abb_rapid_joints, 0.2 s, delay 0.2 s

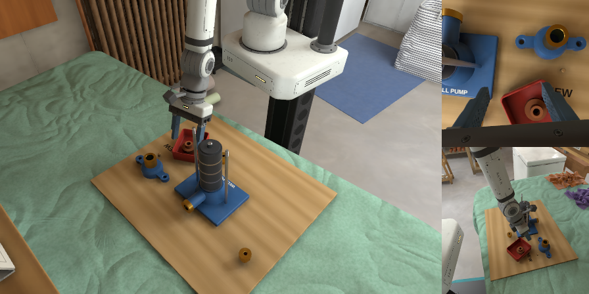R joints -20 35 132 -2 -7 3, 486 153 902, 32 12 -94, 32 -95 -1, 69. Torso joints 591. Camera 814 734 1538, -43 -56 -71, -79 61 0
MoveAbsJ [-19.6,35.3,132.4,-1.7,-7.4,2.5], vmax, fine, tool0;
g_MoveTo 69.3;
Set_torso [590.6];

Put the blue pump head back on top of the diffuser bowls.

MoveAbsJ [-14.0,41.0,112.1,0.4,23.0,0.3], vmax, fine, tool0;
